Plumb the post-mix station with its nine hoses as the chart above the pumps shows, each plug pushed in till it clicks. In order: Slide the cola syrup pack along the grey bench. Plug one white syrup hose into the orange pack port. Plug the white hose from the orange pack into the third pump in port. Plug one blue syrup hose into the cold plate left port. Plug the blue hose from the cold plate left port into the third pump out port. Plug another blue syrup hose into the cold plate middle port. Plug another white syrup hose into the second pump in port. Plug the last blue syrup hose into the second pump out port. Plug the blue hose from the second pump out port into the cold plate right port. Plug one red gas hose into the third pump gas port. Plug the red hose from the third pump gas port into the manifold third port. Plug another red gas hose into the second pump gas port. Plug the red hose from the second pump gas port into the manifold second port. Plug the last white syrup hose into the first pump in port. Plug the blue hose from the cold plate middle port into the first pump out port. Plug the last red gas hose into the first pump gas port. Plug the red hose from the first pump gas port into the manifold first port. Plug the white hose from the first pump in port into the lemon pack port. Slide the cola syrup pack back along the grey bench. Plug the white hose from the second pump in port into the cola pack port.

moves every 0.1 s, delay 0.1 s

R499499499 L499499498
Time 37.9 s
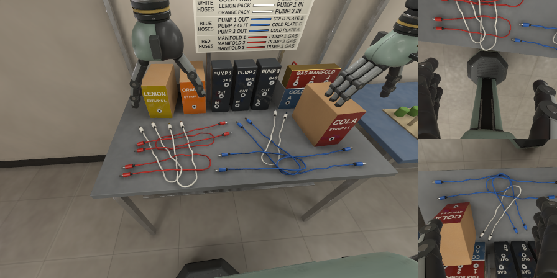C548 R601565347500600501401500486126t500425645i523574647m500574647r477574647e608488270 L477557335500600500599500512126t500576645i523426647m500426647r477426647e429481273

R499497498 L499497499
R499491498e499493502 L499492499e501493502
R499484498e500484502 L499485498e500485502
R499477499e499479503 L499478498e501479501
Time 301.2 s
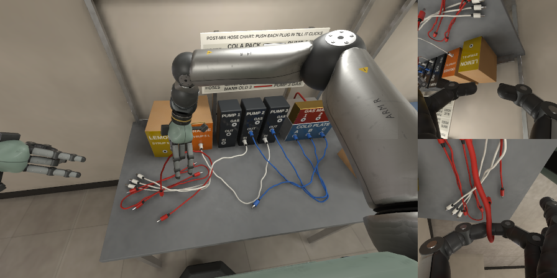C548 R471621337477595479546492412000t500493627i523578645m500503629r477586642e557535325 L390602325531574560411500546025t500522629i523399630m500479630r477399631e357549207

hold
hold
hold
hold
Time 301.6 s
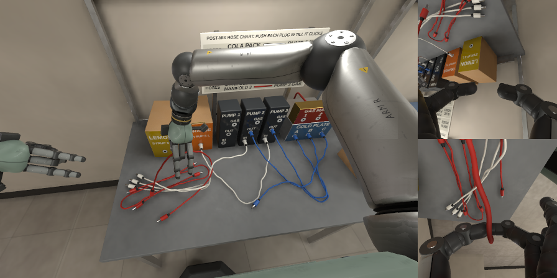C548 R471621337477595479546492412000t500493627i523578645m500503629r477586642e557535325 L390602325531574560411500546025t500522629i523399630m500479630r477399631e357549207

hold
hold
hold
hold
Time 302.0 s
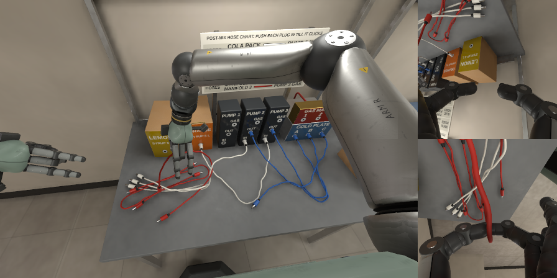C548 R471621337477595479546492412000t500493627i523578645m500503629r477586642e557535325 L390602325531574560411500546025t500522629i523399630m500479630r477399631e357549207

hold
hold
hold
hold
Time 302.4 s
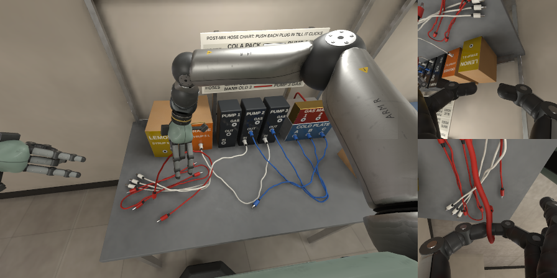C548 R471621337477595479546492412000t500493627i523578645m500503629r477586642e557535325 L390602325531574560411500546025t500522629i523399630m500479630r477399631e357549207

hold
hold
hold
hold
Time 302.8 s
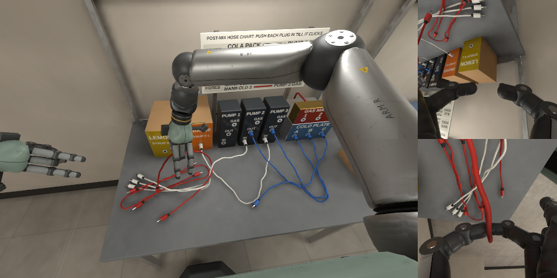C548 R471621337477595479546492412000t500493627i523578645m500503629r477586642e557535325 L390602325531574560411500546025t500522629i523399630m500479630r477399631e357549207

hold
hold
hold
hold
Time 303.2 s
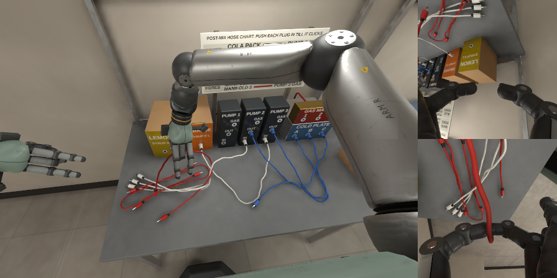C548 R471621337477595479546492412000t500493627i523578645m500503629r477586642e557535325 L390602325531574560411500546025t500522629i523399630m500479630r477399631e357549207

hold
hold
hold
hold
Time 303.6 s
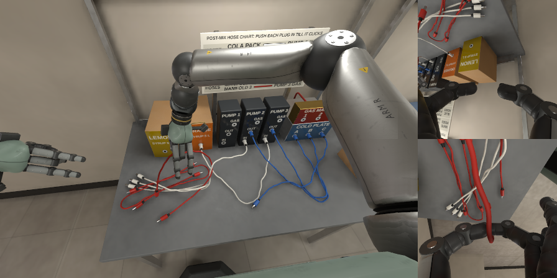C548 R471621337477595479546492412000t500493627i523578645m500503629r477586642e557535325 L390602325531574560411500546025t500522629i523399630m500479630r477399631e357549207

hold
hold
hold
hold
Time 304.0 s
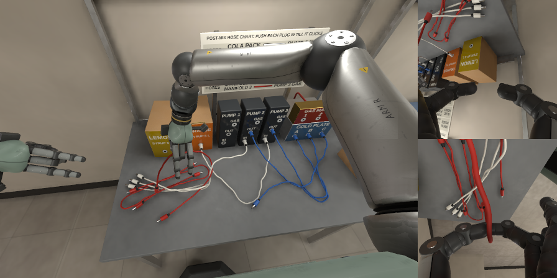C548 R471621337477595479546492412000t500493627i523578645m500503629r477586642e557535325 L390602325531574560411500546025t500522629i523399630m500479630r477399631e357549207

hold
hold
hold
hold
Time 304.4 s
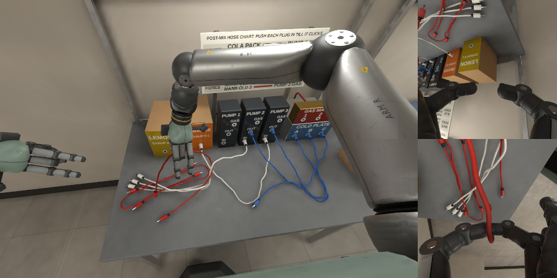C548 R471621337477595479546492412000t500493627i523578645m500503629r477586642e557535325 L390602325531574560411500546025t500522629i523399630m500479630r477399631e357549207

hold
hold
hold
hold
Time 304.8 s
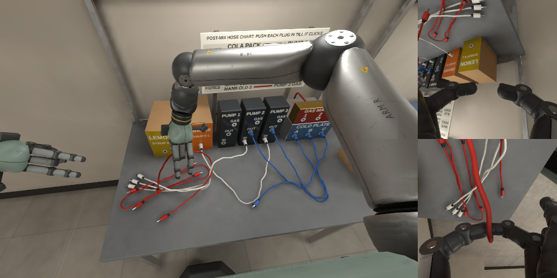C548 R471621337477595479546492412000t500493627i523578645m500503629r477586642e557535325 L390602325531574560411500546025t500522629i523399630m500479630r477399631e357549207

hold
hold
hold
hold
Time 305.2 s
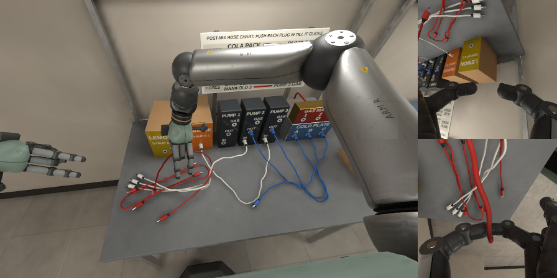C548 R471621337477595479546492412000t500493627i523578645m500503629r477586642e557535325 L390602325531574560411500546025t500522629i523399630m500479630r477399631e357549207

hold
hold
hold
hold
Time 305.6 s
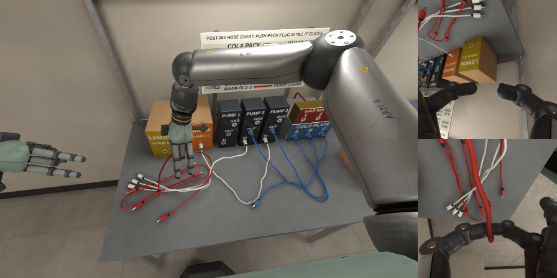C548 R471621337477595479546492412000t500493627i523578645m500503629r477586642e557535325 L390602325531574560411500546025t500522629i523399630m500479630r477399631e357549207

hold
hold
hold
hold
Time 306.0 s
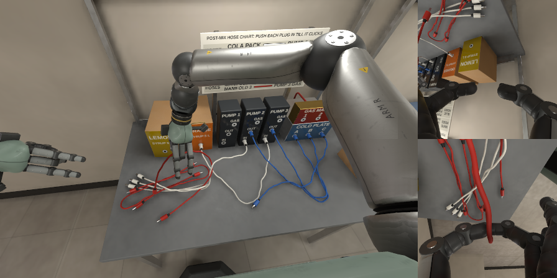C548 R471621337477595479546492412000t500493627i523578645m500503629r477586642e557535325 L390602325531574560411500546025t500522629i523399630m500479630r477399631e357549207

hold
hold
hold
hold
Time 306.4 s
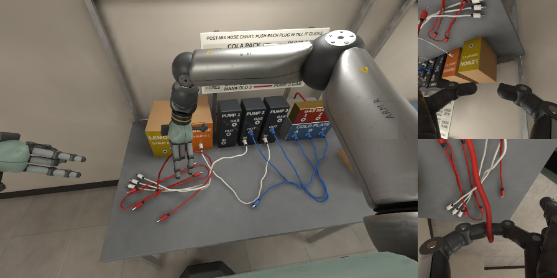C548 R471621337477595479546492412000t500493627i523578645m500503629r477586642e557535325 L390602325531574560411500546025t500522629i523399630m500479630r477399631e357549207

hold
hold
hold
hold
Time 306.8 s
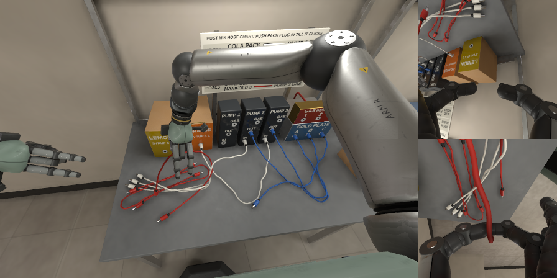C548 R471621337477595479546492412000t500493627i523578645m500503629r477586642e557535325 L390602325531574560411500546025t500522629i523399630m500479630r477399631e357549207

hold
hold
hold
hold
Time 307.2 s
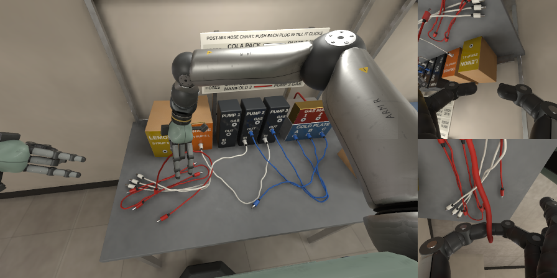C548 R471621337477595479546492412000t500493627i523578645m500503629r477586642e557535325 L390602325531574560411500546025t500522629i523399630m500479630r477399631e357549207

hold
hold
hold
hold
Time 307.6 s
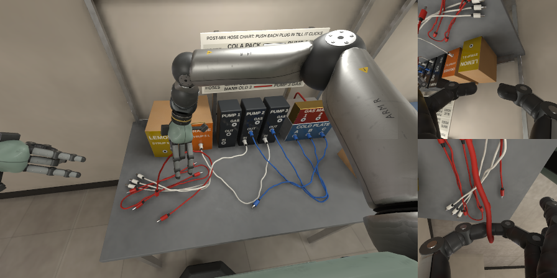C548 R471621337477595479546492412000t500493627i523578645m500503629r477586642e557535325 L390602325531574560411500546025t500522629i523399630m500479630r477399631e357549207

hold
hold
hold
hold
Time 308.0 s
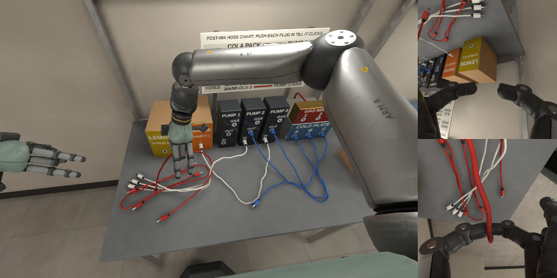C548 R471621337477595479546492412000t500493627i523578645m500503629r477586642e557535325 L390602325531574560411500546025t500522629i523399630m500479630r477399631e357549207

hold
hold
hold
hold
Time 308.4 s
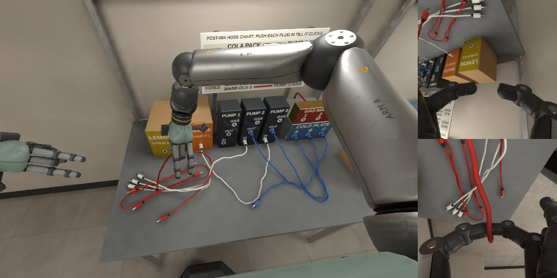C548 R471621337477595479546492412000t500493627i523578645m500503629r477586642e557535325 L390602325531574560411500546025t500522629i523399630m500479630r477399631e357549207

hold
hold
hold
hold
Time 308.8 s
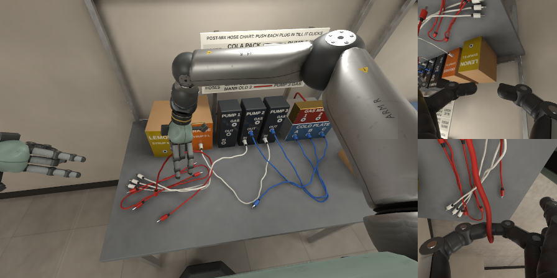C548 R471621337477595479546492412000t500493627i523578645m500503629r477586642e557535325 L390602325531574560411500546025t500522629i523399630m500479630r477399631e357549207

hold
hold
hold
hold
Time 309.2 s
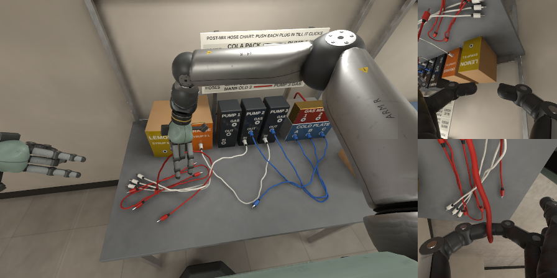C548 R471621337477595479546492412000t500493627i523578645m500503629r477586642e557535325 L390602325531574560411500546025t500522629i523399630m500479630r477399631e357549207

hold
hold
hold
hold
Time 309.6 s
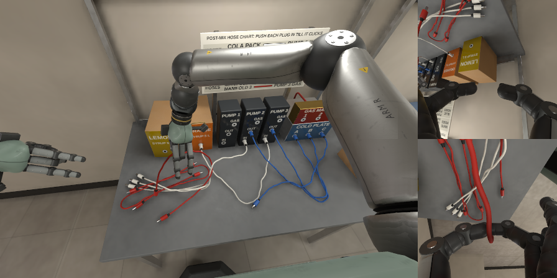C548 R471621337477595479546492412000t500493627i523578645m500503629r477586642e557535325 L390602325531574560411500546025t500522629i523399630m500479630r477399631e357549207

hold
hold
hold
hold
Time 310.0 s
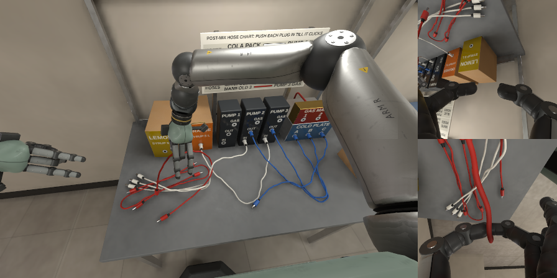C548 R471621337477595479546492412000t500493627i523578645m500503629r477586642e557535325 L390602325531574560411500546025t500522629i523399630m500479630r477399631e357549207

hold
hold
hold
hold
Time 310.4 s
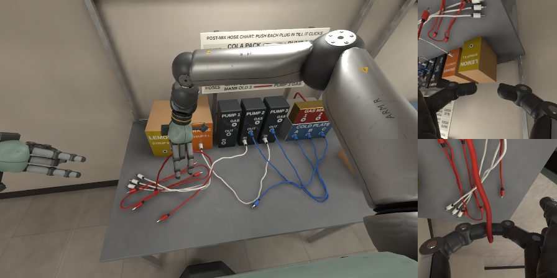C548 R471621337477595479546492412000t500493627i523578645m500503629r477586642e557535325 L390602325531574560411500546025t500522629i523399630m500479630r477399631e357549207

hold
hold
hold
hold
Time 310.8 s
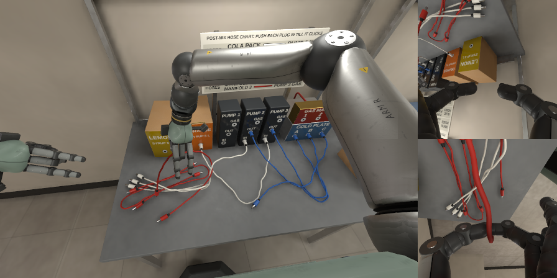C548 R471621337477595479546492412000t500493627i523578645m500503629r477586642e557535325 L390602325531574560411500546025t500522629i523399630m500479630r477399631e357549207

hold
hold
hold
hold
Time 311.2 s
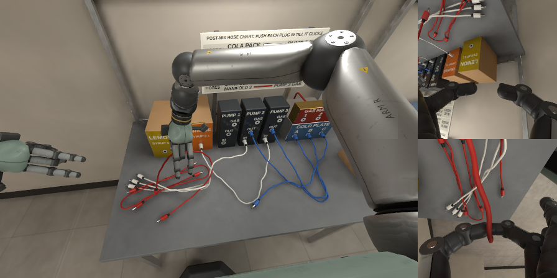C548 R471621337477595479546492412000t500493627i523578645m500503629r477586642e557535325 L390602325531574560411500546025t500522629i523399630m500479630r477399631e357549207

hold
hold
hold
hold
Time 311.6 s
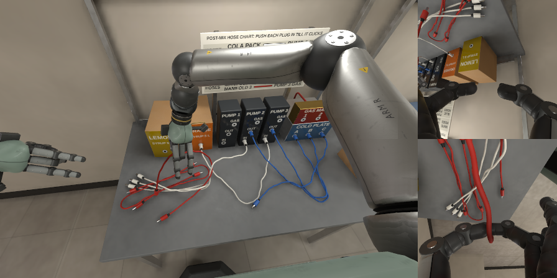C548 R471621337477595479546492412000t500493627i523578645m500503629r477586642e557535325 L390602325531574560411500546025t500522629i523399630m500479630r477399631e357549207

hold
R495491504500504500500
R488484510500509500500
R483482515500513500500
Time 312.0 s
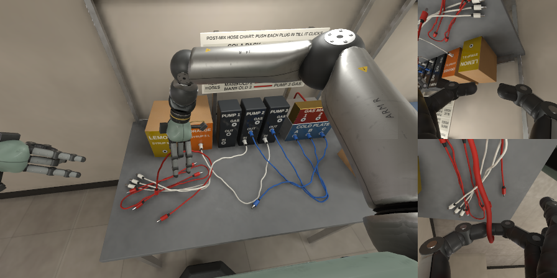C548 R469618338476595480543492410000t500493627i523578645m500503629r477586642e556534325 L390602325531574560411500546025t500522629i523399630m500479630r477399631e357549207

R480483518500516500500
R480488520500517500500
R483495519501517500500
R486502518501517500500
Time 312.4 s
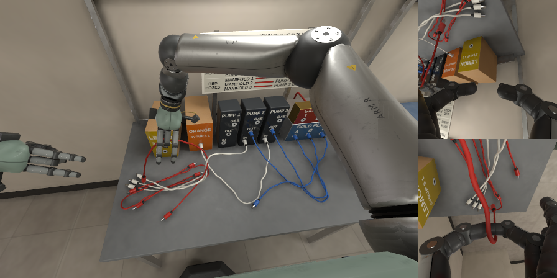C548 R461613347472595485521491403000t500493627i523578645m500503629r477586642e549533325 L390602325531574560411500546025t500522629i523399630m500479630r477399631e357549207

R488507518500517500500
R495517514500515499500
R503526510499513498500
R509530506499509498500
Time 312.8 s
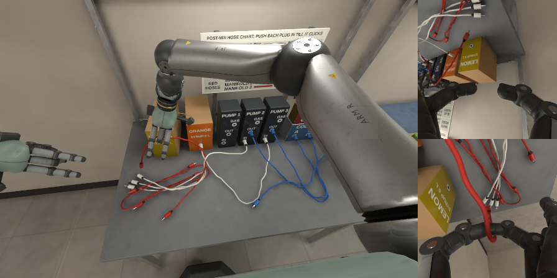C548 R457619354471595491497490401000t500493627i523578645m500503629r477587642e543537324 L390602325531574560411500546025t500522629i523399630m500479630r477399631e357549207

R513532503498505497500
R516533500498503497500
R516532499498502498500e501515501
R516532499499502498500
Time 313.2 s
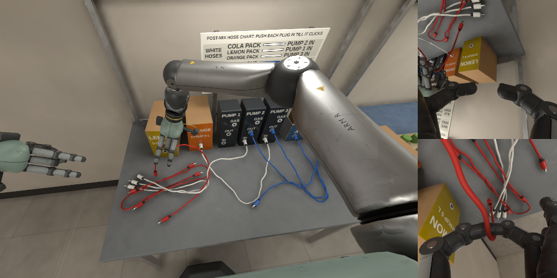C548 R462633356474596490489487401000t500493627i523578645m500503629r477587642e544545326 L390602325531574560411500546025t500522629i523399630m500479630r477399631e357549207

R515531500499502498500
R516532500498501498500
R516532499498501498500
R516532498498500498500
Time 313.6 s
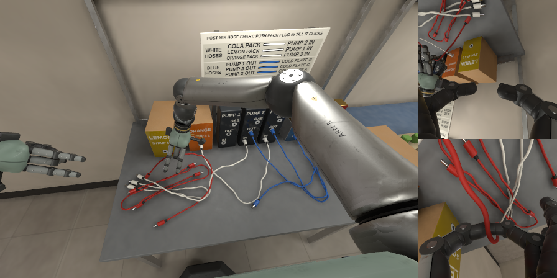C548 R468647356477597488486485402000t500493627i523578645m500503629r477587642e545552326 L390602325531574560411500546025t500522629i523399630m500479630r477399631e357549207

R515532499
R515532498498500499500
R514532498498500499500
R513532498499500499500
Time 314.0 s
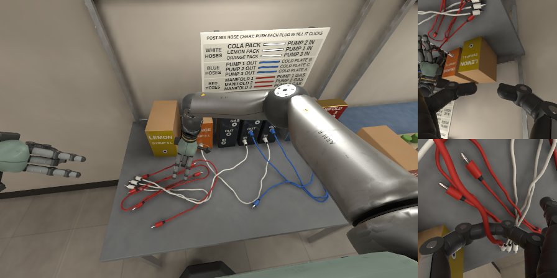C548 R475662356479597485486482403000t500493627i523578645m500503629r477587642e546560326 L390602325531574560411500546025t500522629i523399630m500479630r477399631e357549207

R512532499499500499500
R510527499
R507520498
R504510499
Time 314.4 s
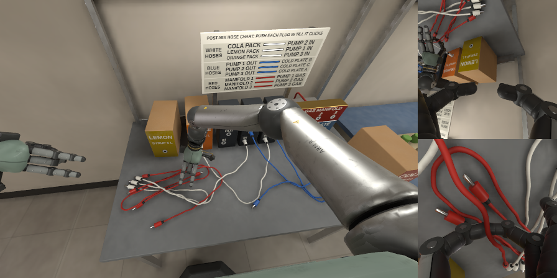C548 R479675356480597484486480403000t500493627i523578645m500503629r477587642e544568325 L390602325531574560411500546025t500522629i523399630m500479630r477399631e357549207

hold
hold
hold
hold
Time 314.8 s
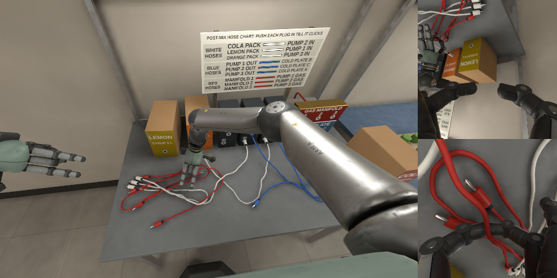C548 R479677356480597484486481403000t500493627i523578645m500503629r477586642e544570324 L390602325531574560411500546025t500522629i523399630m500479630r477399631e357549207

R502506499
R503511499
R503509499
hold
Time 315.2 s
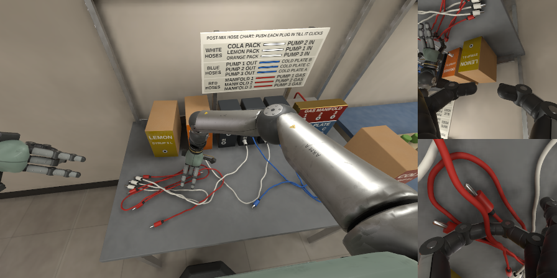C548 R480680356480597484486481403000t500493627i523578645m500503629r477586642e544572324 L390602325531574560411500546025t500522629i523399630m500479630r477399631e357549207

hold
hold
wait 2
Rt500516491i500502499m500475481r500504497
Rt500498507i500512494m500495503r500508494
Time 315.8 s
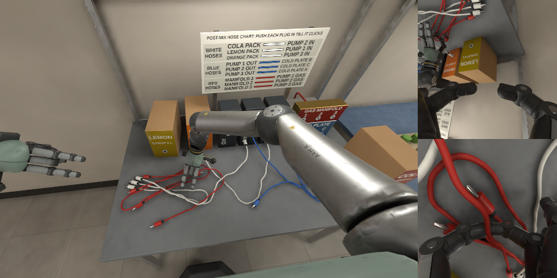C548 R480680356480597484486481403000t500493627i523578645m500503629r477587642e543572324 L390602325531574560411500546025t500522629i523399630m500479630r477399631e357549207

R501498499t500472517i500518490m500524514r500514489
Rt500462515i500517489m500538514r500513490
Rt500465510i500513491m500540511
Ri500510492
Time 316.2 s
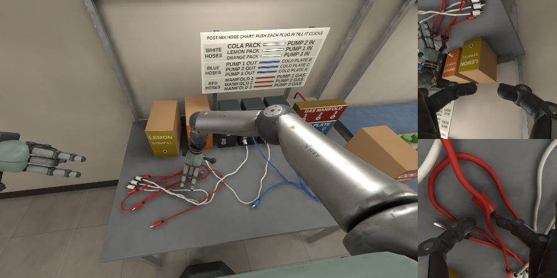C548 R480680356480597484486481403039t500471642i523595636m500527644r477595636e543572324 L390602325531574560411500546025t500522629i523399630m500479630r477399631e357549207

Rt500483501r500504497
Rt500484500
Rt500484499r500504497
Rt500486499r500504496
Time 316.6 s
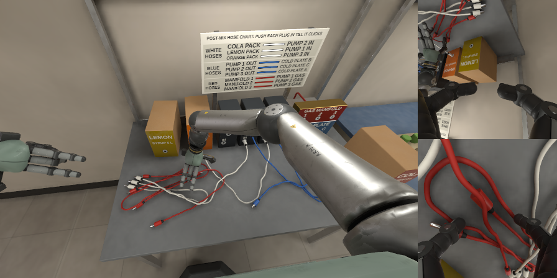C548 R480679356480597485486482403069t500459644i523601630m500545647r477598633e544572325 L390602325531574560411500546025t500522629i523399630m500479630r477399631e357549208

Rt500486499r500504496
Rt500487500
Rr500502498
R503503499
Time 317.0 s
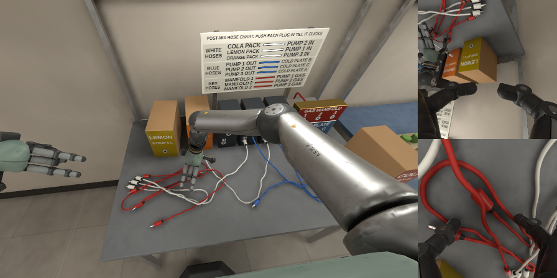C548 R479679356480597485486482403075t500453643i523601630m500545647r477598633e544572325 L390602325531574560411500546025t500522629i523399630m500479630r477399631e357549208

Rt500490501
Rt500491501r500505495
R503503500t500492501
Rt500493501
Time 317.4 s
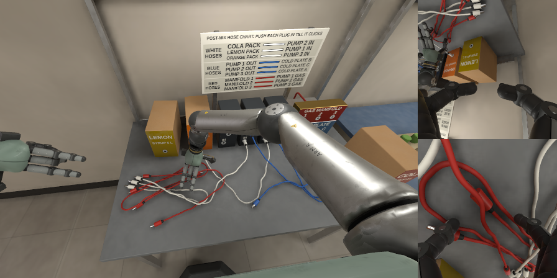C548 R479679356480597485486482403077t500451644i523601630m500545647r477597634e544571325 L390602325531574560411500546025t500522629i523399630m500479630r477399631e357549208

R504499499t500494501
R506491499t500495501
R507480499
R507469498t500504500
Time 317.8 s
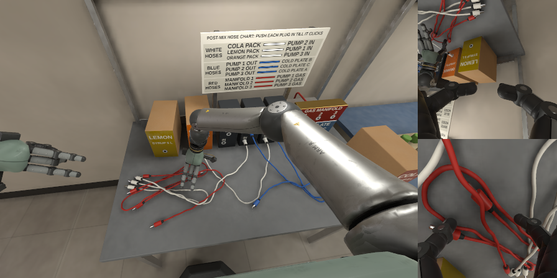C548 R481676356480597484486481403082t500446645i523601630m500545647r477598633e546570324 L390602325531574559411500546025t500522629i523399630m500479630r477399631e357549208

R506469497t500506500
R506476497t500506500e505483504
R504484498
R502493499
